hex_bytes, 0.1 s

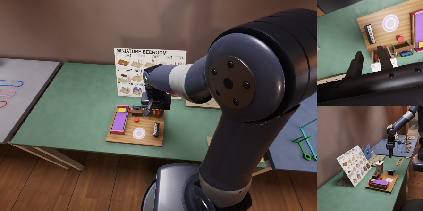R -10 561 345, -1 100 0, -100 -1 9, 34. Base. Head 5 55. Camera 787, 0 82 57, 100 0 0

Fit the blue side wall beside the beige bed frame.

8147FC7F7800800800B1283880E800800800
